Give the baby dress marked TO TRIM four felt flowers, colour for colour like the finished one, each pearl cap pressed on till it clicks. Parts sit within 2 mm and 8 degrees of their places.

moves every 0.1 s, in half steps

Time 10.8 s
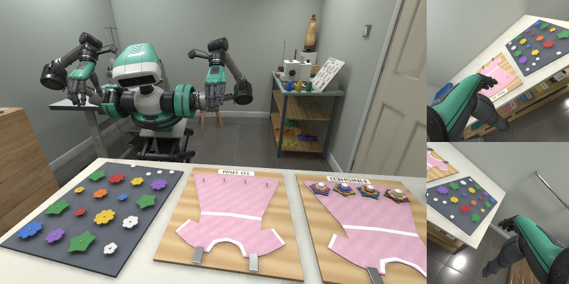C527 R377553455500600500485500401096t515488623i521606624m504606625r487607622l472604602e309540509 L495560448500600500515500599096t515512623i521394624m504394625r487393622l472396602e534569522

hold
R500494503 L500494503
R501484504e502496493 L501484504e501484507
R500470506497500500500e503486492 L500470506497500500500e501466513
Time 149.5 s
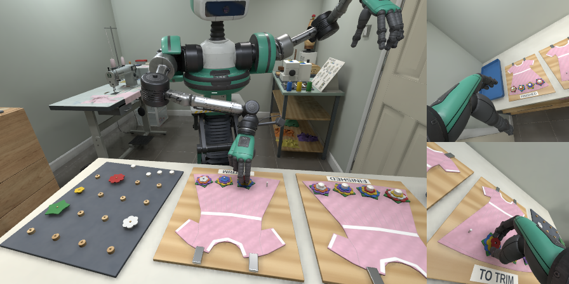C527 R521607394499600497467496406021t515529624i524564625m507565625r490543556l478541551e448541433 L614512426500600500487500599096t515512623i521394624m504394625r487393622l472396602e625496527

R499506499
R500504500
hold
hold
hold
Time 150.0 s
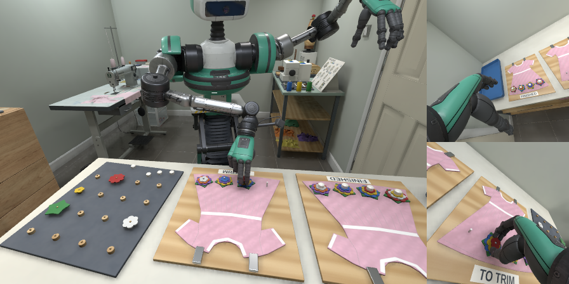C527 R521607394499600497467496406021t515529624i524564625m507565625r490543556l478541551e448542433 L614512426500600500487500599096t515512623i521394624m504394625r487393622l472396602e625496527

Rt501506498i500497499m500497499
Rt500501500i500499500m500500501
Rt500499500i500501500m500501500
Rt500499500i500502500m500502500
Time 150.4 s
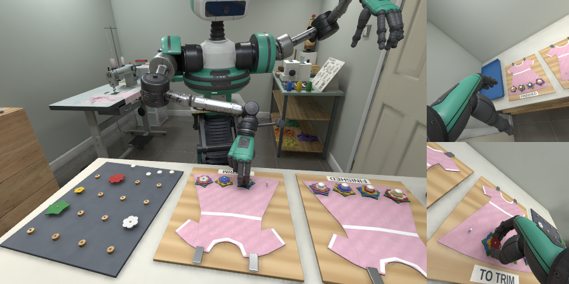C527 R521607394499600497467496406023t515527625i524565625m507566626r490543556l478541551e448542433 L614512426500600500487500599096t515512623i521394624m504394625r487393622l472396602e625496527

Rt500498500i500503500m500503500
Rt500498500i500503500m500503500
Rt500495500i500505500m500506500r500500503l500500502
Rm500506500r500499504l500499503
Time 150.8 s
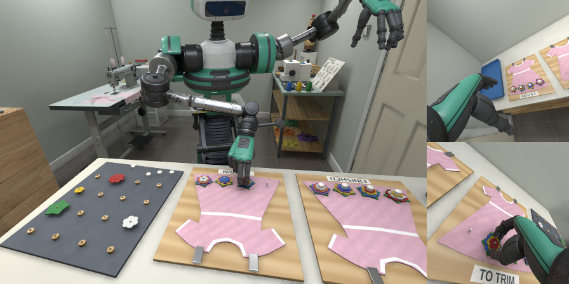C527 R521607394499600497467496406031t515524625i524570625m507571625r490543557l478541552e448542433 L614512426500600500487500599096t515512623i521394624m504394625r487393622l472396602e625496527

Rt500497500r500498507l500498506
R500500500m499500500
Rm500498500r500500504l500500503
Rr500500502l501500502
Rr500500502
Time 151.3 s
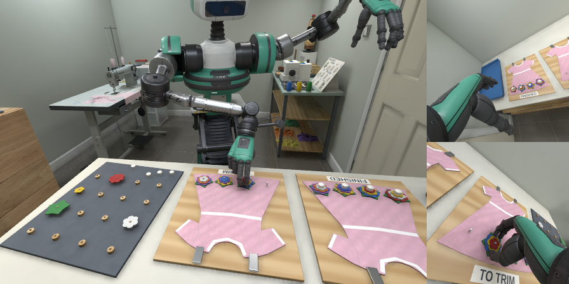C527 R521607394499600497467496406034t515522625i524571625m506571625r490541564l479539558e448542433 L614512426500600500487500599096t515512623i521394624m504394625r487393622l472396602e625496527

hold
Rr500500502l500500501
R500496500r500499501l500500501
R497478500
R489460500t500498500i500503500m500503500
R455458493t500492500i500508500m500509500
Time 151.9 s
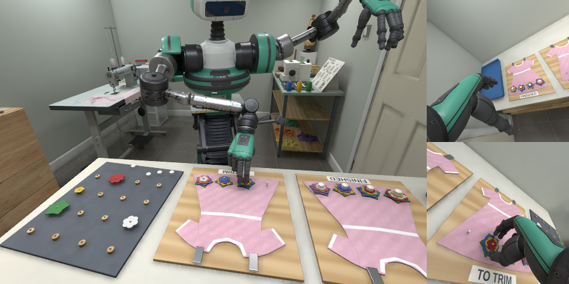C527 R521605393499600496467496406035t515522625i524571625m507571625r490540566l479539559e446540433 L614512426500600500487500599096t515512623i521394624m504394625r487393622l472396602e625496527

R418470486t500486500i500514500m500514500
R395484481t500487500i500513500m500513500
R388494479
R385498479
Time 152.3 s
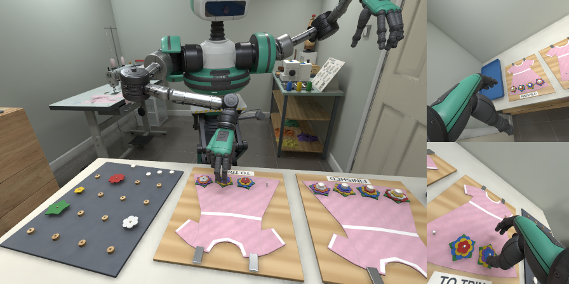C527 R502599390499600496467496406063t515508625i524586625m507586625r490540566l479539559e429536435 L614512426500600500487500599096t515512623i521394624m504394625r487393622l472396602e625497527

R386500480
R386500480
R388500479
R388500479
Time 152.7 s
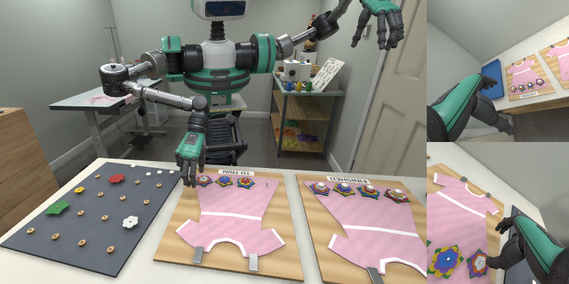C527 R479599386499600497467497406065t515507625i524587625m507587625r490540566l479539559e410533443 L614512426500600500487500599096t515512623i521394624m504394625r487393622l472396602e625497527

R386500480
R385498479
R385498479
R388500479
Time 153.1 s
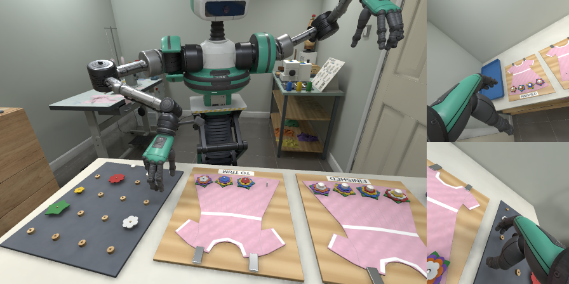C527 R455599383499600497467497406065t515507625i524587625m507587625r490540566l479539559e395531454 L614512426500600500487500599096t515512623i521394624m504394625r487393622l472396602e625497527

R386500480501500499500
R386500480
R385498479
R388498479
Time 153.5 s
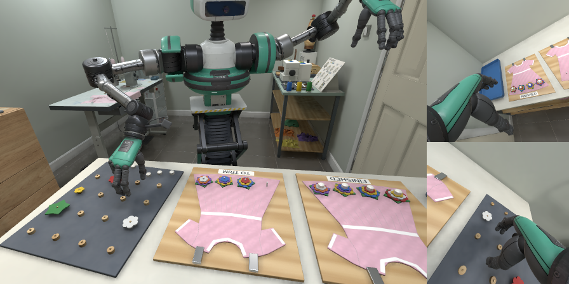C527 R435600379500600498467498406065t515507625i524587625m507587625r490540566l479539559e386530466 L614512426500600500487500599096t515512623i521394624m504394625r487393622l472396602e625497527

R386498478
R385500479
R385500479
R386500480
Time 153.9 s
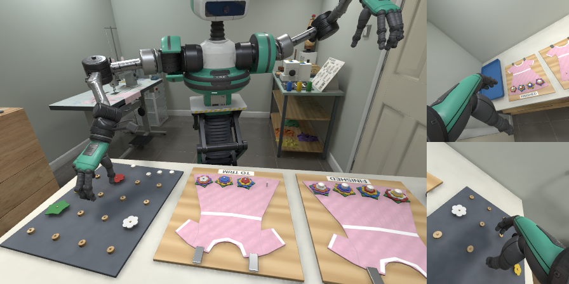C527 R409600375500600498467498406065t515507625i524587625m507587625r490540566l479539559e382529474 L614512426500600500487500599096t515512623i521394624m504394625r487393622l472396602e625496527

R388500479
R389504481
R395510481
R416518486e503498492
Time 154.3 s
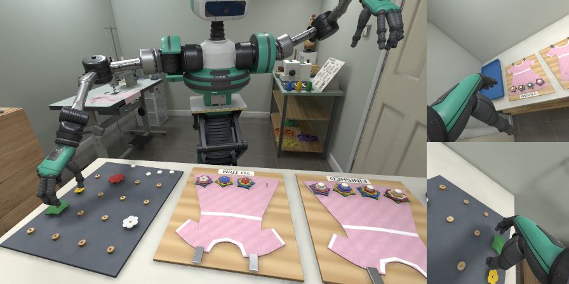C527 R389600372500600498467498406065t515507625i524587625m507587625r490540566l479539559e381529476 L614512426500600500487500599096t515512623i521394624m504394625r487393622l472396602e625496527

R444522490
R473514495
R492508500
hold
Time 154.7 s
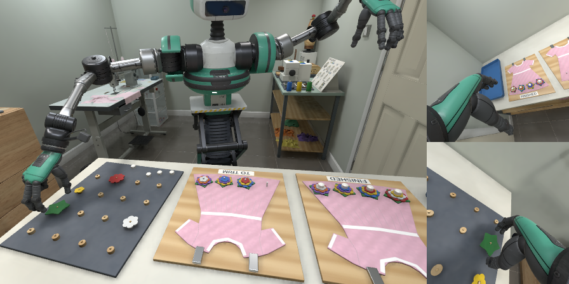C527 R379604370500600498467498406065t515507625i524587625m507587625r490540566l479539559e381529474 L614512426500600500487500599096t515512623i521394624m504394625r487393622l472396602e625496527

hold
hold
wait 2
R502514496
R503528492
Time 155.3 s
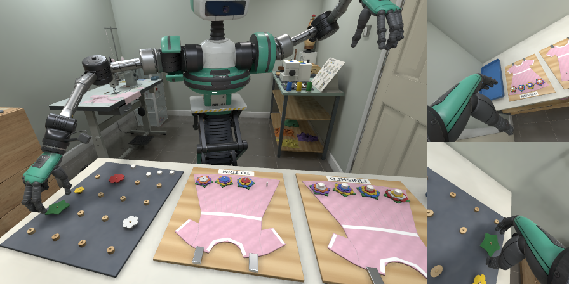C527 R379605369499600498467498406065t515507625i524587625m507587625r490540566l479539559e381529474 L614512426500600500487500599096t515512623i521394624m504394625r487393622l472396602e625496527

R503532492
R502524496
R500514500
hold
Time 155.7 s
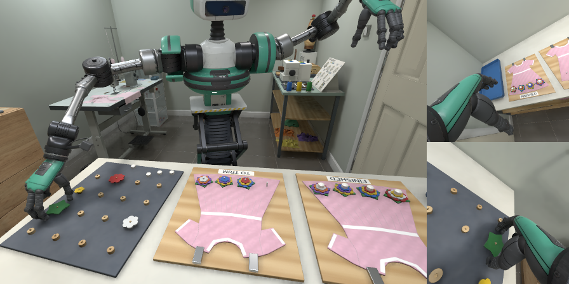C527 R379610369499600498467498406065t515507625i524587625m507587625r490540566l479539559e383531472 L614512426500600500487500599096t515512623i521394624m504394625r487393622l472396602e625496527

hold
R500500500
Rt500505500i500494500m500495500
hold
Rm500495500
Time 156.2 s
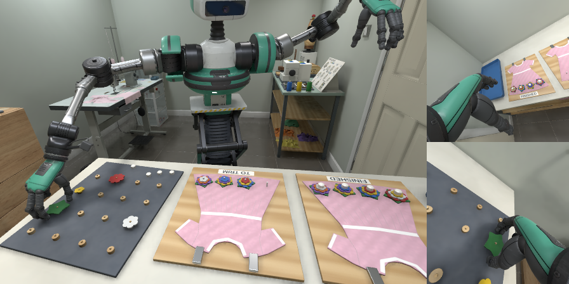C527 R379610369499600498467498406061t515509625i524584625m507585625r490540566l479539559e383531471 L614512426500600500487500599096t515512623i521394624m504394625r487393622l472396602e625496527

Rt500504500i500495500m500495500
Rt500504500i500495500m500495500
Rt500499500i500495500m500495500
Rt500503500i499499500m500499500
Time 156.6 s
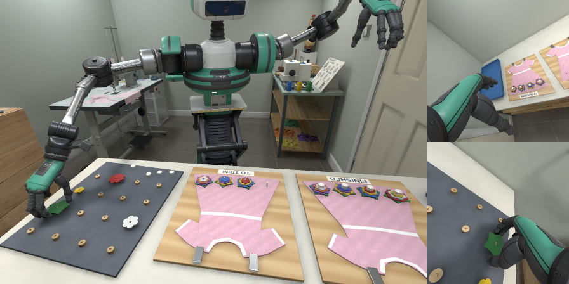C527 R379610369499600498467498406054t515511625i524580625m507580626r490540566l479539559e383531471 L614512426500600500487500599096t515512623i521394624m504394625r487393622l472396602e625496527

Rt500509499i499498500m500498499r500501498l500500498
Rt501514499i499496500m500496499r500500497l501500497
Rt501512499
Rt501512499i500493499m499493499r500500497l501501497
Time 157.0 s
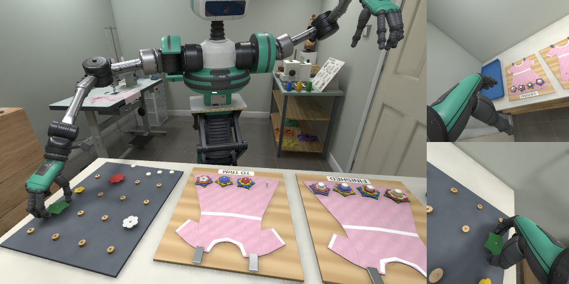C527 R379610369499600498467498406053t515513624i524580626m507581625r490540563l479539557e383531471 L614512426500600500487500599096t515512623i521394624m504394625r487393622l472396602e625496527

Rr500500497
Rl500500498
Rr500500497l500500498
hold
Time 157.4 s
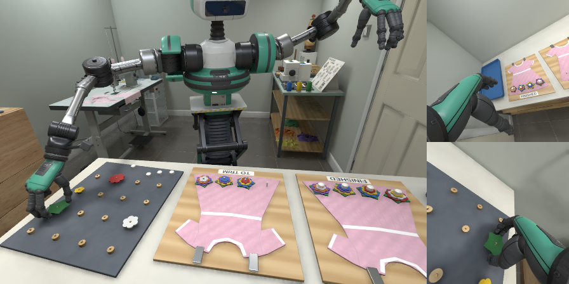C527 R379610369499600498467498406052t515512625i524579625m506580625r490540561l479540554e383531472 L614512426500600500487500599096t515512623i521394624m504394625r487393622l472396602e625496527

R500496500
R500480500t500512499m500494499r500501498l500501498
R506460503
R531448507
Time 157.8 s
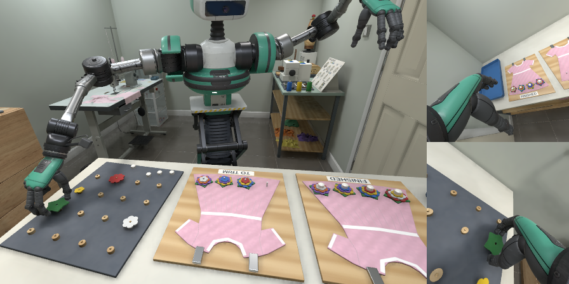C527 R380606369499600498467498406052t515512625i524579625m506580625r490541558l479541552e382530473 L614512426500600500487500599096t515512623i521394624m504394625r487393622l472396602e625496527

R562450511r499501499l500501499
R593468515
R607488518
R614500520r500501499
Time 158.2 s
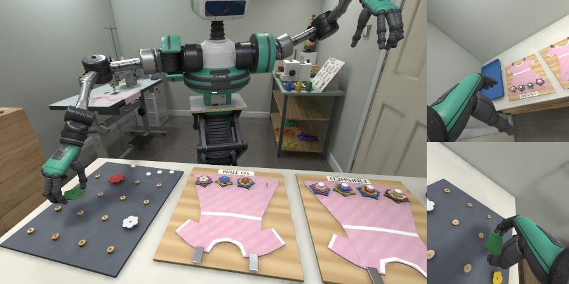C527 R393599371499600497467497406052t515512625i524579625m506580625r490542557l478542551e381528474 L614512426500600500487500599096t515512623i521394624m504394625r487393622l472396602e625496527

R613504518
R613502518e517502468
R614500517e521500461
R614500520
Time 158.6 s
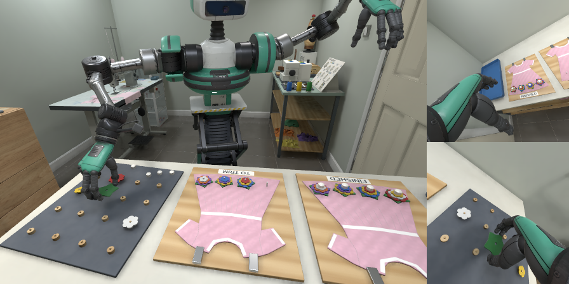C527 R419600374499600497467497406052t515512625i524579625m506580625r490542556l478542551e384529469 L614512426500600500487500599096t515512623i521394624m504394625r487393622l472396602e625496527

R614502520
R613502518
R613502518
R614502520
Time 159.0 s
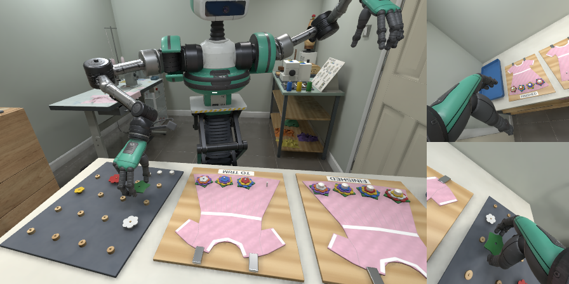C527 R442600378499600497467497406052t515512625i524579625m506580625r490542556l478542551e390531460 L614512426500600500487500599096t515512623i521394624m504394625r487393622l472396602e625496527

R614500520
R613500518e559506443
R613502518e564502443
R613502518e574510445
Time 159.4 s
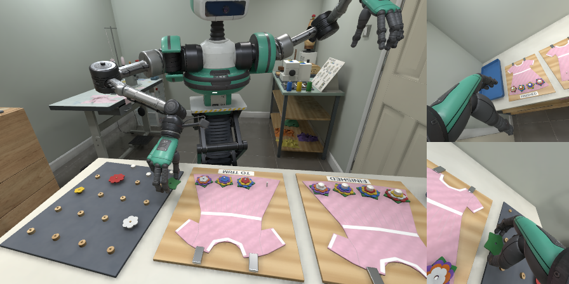C527 R462601381499600497467497406052t515512625i524579625m506580625r490542556l478542551e402532448 L614512426500600500487500599096t515512623i521394624m504394625r487393622l472396602e625496527

R613502518503500500500e578512449
R613500518
R613500518
R614502520
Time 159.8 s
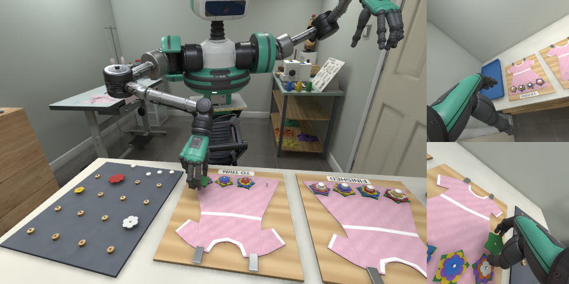C527 R488601385499600499467498406052t515512625i524579625m506580625r490542556l478542551e418535439 L614512426500600500487500599096t515512623i521394624m504394625r487393622l472396602e625496527

R614502520
R613500518
R613500518
R611500519
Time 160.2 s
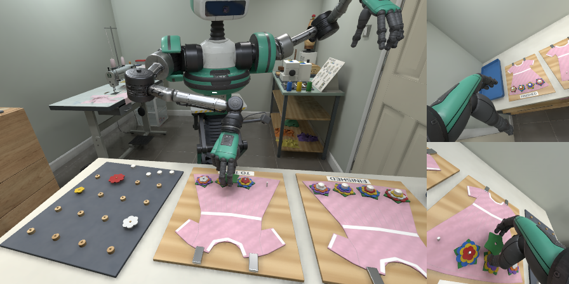C527 R511601388499600499467498406052t515512625i524579625m506580625r490542556l478542551e438537433 L614512426500600500487500599096t515512623i521394624m504394625r487393622l472396602e625496527

R605500519
R586500516
R562500511
R532500505
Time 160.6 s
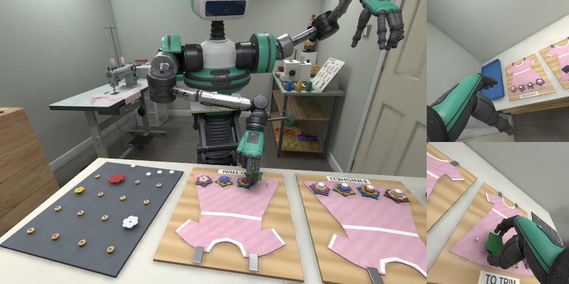C527 R529602391499600499467498406052t515512625i524579625m506580625r490542556l478542551e455538433 L615512426500600500487500599096t515512623i521394624m504394625r487393622l472396602e625496527

hold
R499500499499500499500
hold
hold
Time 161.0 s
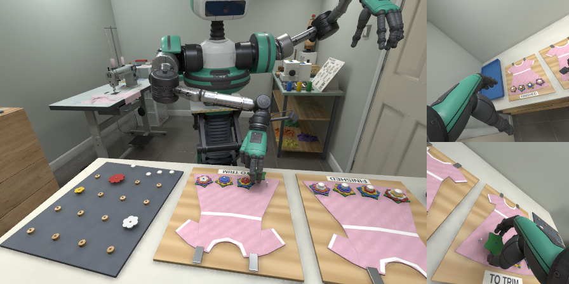C527 R530602391500600498467498406052t515512625i524579625m506580625r490542556l478542551e457539433 L614512426500600500487500599096t515512623i521394624m504394625r487393622l472396602e625496527

hold
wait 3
R516506496
R533512491
R546518490
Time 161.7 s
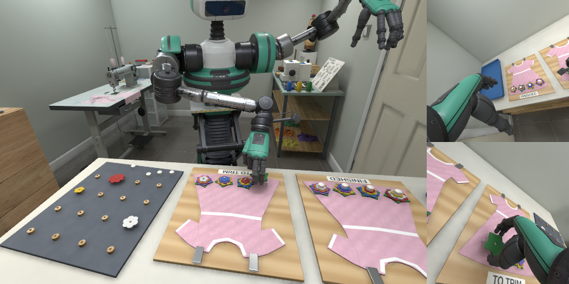C527 R533603390500600498467498406052t515512625i524579625m506580625r490542556l478542551e460539434 L614512426500600500487500599096t515512623i521394624m504394625r487393622l472396602e625496527

R541516489
R524514494
R504510496
R494508497
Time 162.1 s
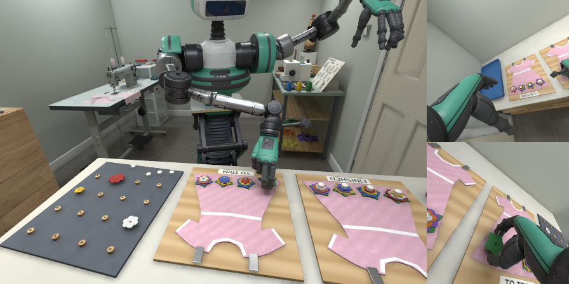C527 R539606389499600498467498406052t515512625i524579625m506580625r490542556l478542551e466541436 L615512426500600500487500599096t515512623i521394624m504394625r487393622l472396602e625496527

R494506497
R497506500
R500504500
R501502501
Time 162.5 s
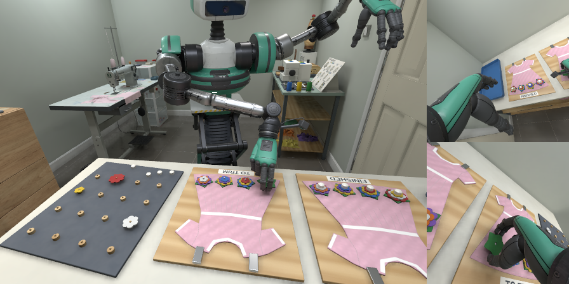C527 R538607388500600498467498406052t515512625i524579625m506580625r490542556l478542551e466541436 L614512426500600500487500599096t515512623i521394624m504394625r487393622l472396602e625496527

hold
R499500501
hold
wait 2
R500506500
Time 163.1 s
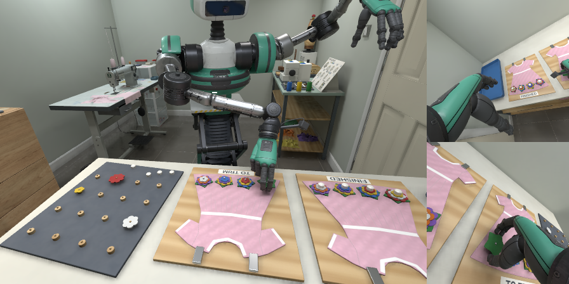C527 R538607388500600498467498406052t515512625i524579625m506580625r490542556l478542551e466541436 L614512426500600500487500599096t515512623i521394624m504394625r487393622l472396602e625496527

R500512500t500509499i499495500m500495499
R500512500t500503500i500498500m500498500
Rt500499500i500501500m500501500
Rt500499500m500502500
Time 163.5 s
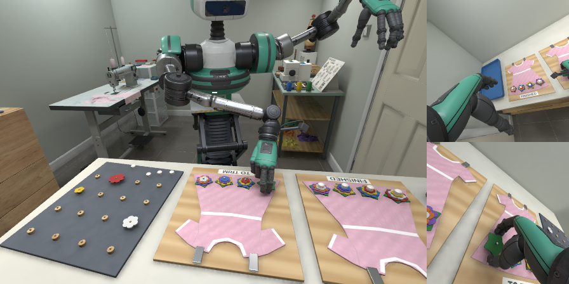C527 R538609388500600498467498406054t515511625i524580625m506581626r490542556l478542551e466542436 L614512426500600500487500599096t515512623i521394624m504394625r487393622l472396602e625496527

Rt500498500i500502500m500502500
Rt500497500i500503500m500502500
Rt500494500i500507500m500505500r500499501l500499501
Rt500493500i500506500m500505500r500497503l500500503
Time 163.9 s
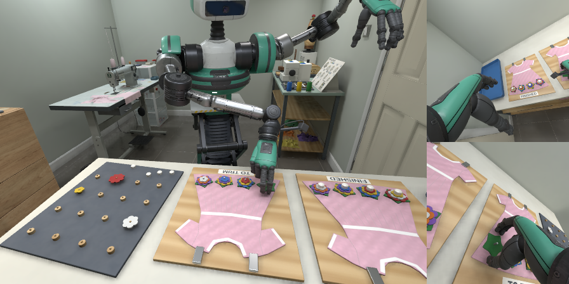C527 R538609388500600498467498406062t515508625i524585625m506585626r490542557l478541551e466542436 L614512426500600500487500599096t515512623i521394624m504394625r487393622l472396602e625496527

Rr500499506l501498505
Rt500496500r500499505l500499503
Rl501498505
Rt500501500r500500502
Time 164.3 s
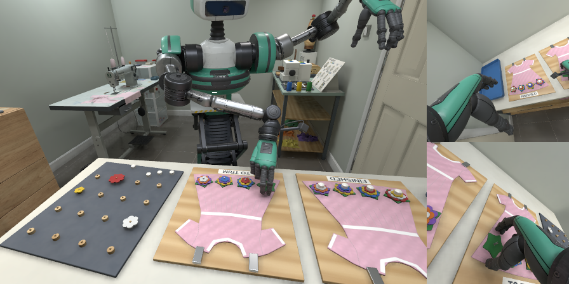C527 R538609388500600498467498406069t515503625i524587625m506587626r490540562l478540556e466542436 L614512426500600500487500599096t515512623i521394624m504394625r487393622l472396602e625496527

Rt500502500r500500502l501499503
Rt500503500i500498500m500499500r500500503l500500502
Rt500507500i500496500m500496499r500500501l500500499
Rt501512500i499494500m500494499r500500497l501500497
R500488500t500501500i500502500m500501500r500500501l500500501
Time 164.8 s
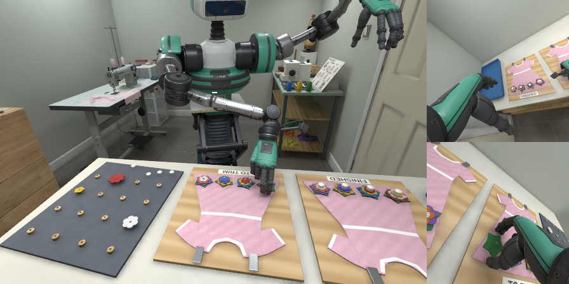C527 R538609388500600498467498406060t515509625i524584625m506584625r490540564l479539558e466542436 L614512426500600500487500599096t515512623i521394624m504394625r487393622l472396602e625496527

R499470499l500500502
R480454502t500499500i500499500m500500501
R446452507t500507500i500494500m500495500r500501500l501500500e437482482
R413462510t500501500i500498500m500498500r500500501l501500500e407486483
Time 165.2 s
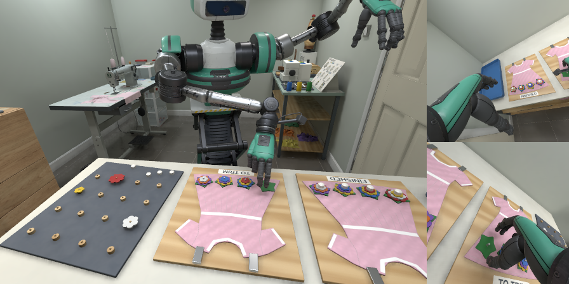C527 R536603389500600498467498406061t515509625i524585625m506585626r490540566l479539560e460539434 L615512426500600500487500599096t515512623i521394624m504394625r487393622l472396602e625496527

R393480512t500502500i500499500m500499500e393490488
R386494513t500499500r500500501e385492497
R382502514501500501500
R384500513
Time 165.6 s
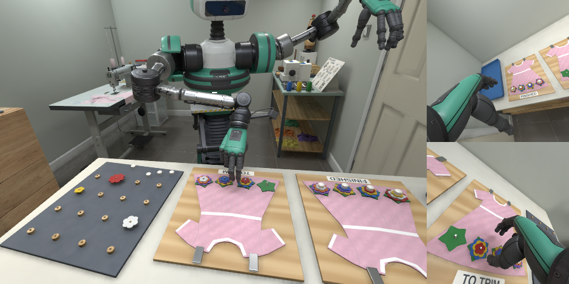C527 R512599391500600497467498406056t515512625i524583625m506583626r490540566l479539559e438537433 L614512426500600500487500599096t515512623i521394624m504394625r487393622l472396602e625496527

R384502513
R384500513
R384500513
R385500514
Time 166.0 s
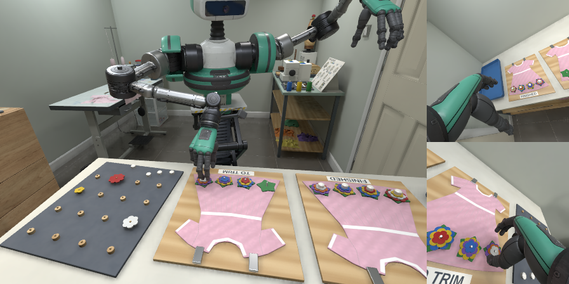C527 R489599394500600498467498406056t515512625i524583625m506583626r490540566l479539559e416534440 L614512426500600500487500599096t515512623i521394624m504394625r487393622l472396602e625496527

R385502514
R385500514
R385500514
R385500512
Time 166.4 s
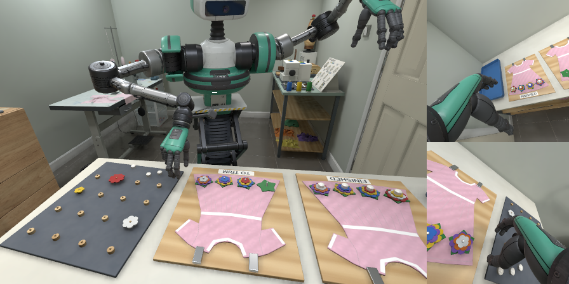C527 R465599398500600498467498406056t515512625i524582625m506583626r490540566l479539559e396532453 L614512426500600500487500599096t515512623i521394624m504394625r487393622l472396602e625496527

R385500512
R385500514
R385500514
R386500513
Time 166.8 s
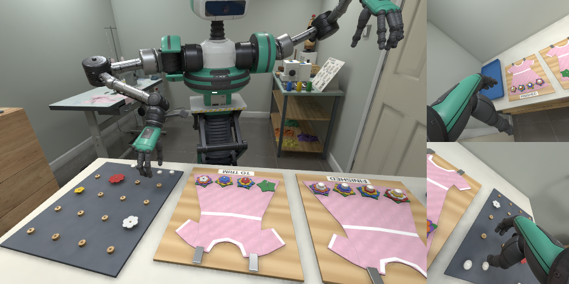C527 R442599401500600498467498406056t515512625i524582625m506583626r490540566l479539559e382529472 L614512426500600500487500599096t515512623i521394624m504394625r487393622l472396602e625496527

R386500513
R386502513499500501500
R388508512
R403514511
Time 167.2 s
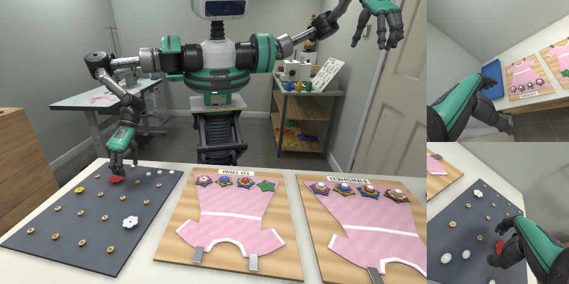C527 R419600403499600498467498406056t515512625i524582625m506583626r490540566l479539559e376526491 L614512426500600500487500599096t515512623i521394624m504394625r487393622l472396602e625496527

R428522507
R457520504
hold
hold
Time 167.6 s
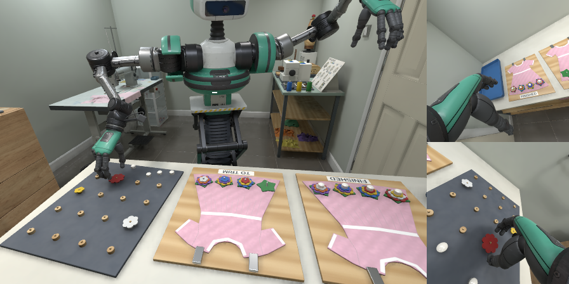C527 R409604405499600498467498406056t515512625i524582625m506583626r490540566l479539559e375525497 L614512426500600500487500599096t515512623i521394624m504394625r487393622l472396602e625496527

hold
hold
hold
R500500500
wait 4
